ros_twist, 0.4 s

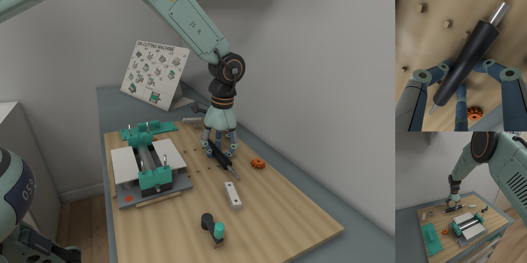R 590 -55 877, -1 0 -100, 100 0 -1, 38, tips 0 -24 152, 24 15 147, -25 15 148. Base. Camera 308 -504 1237, 37 79 -49, 91 -41 3

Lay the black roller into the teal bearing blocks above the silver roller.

twist: {linear: {x: -0.038, y: 0.000, z: 0.072}, angular: {x: 0.00, y: 0.00, z: 0.00}}
gripper: {position: 0.024}
thumb: {thumb_x: 0.000, thumb_y: 0.000, thumb_z: 0.000}
index: {index_x: 0.004, index_y: 0.007, index_z: 0.003}
middle: {middle_x: 0.000, middle_y: 0.009, middle_z: -0.001}
cmd_vel: {linear: {x: 0.001, y: 0.000}, angular: {z: 0.000}}
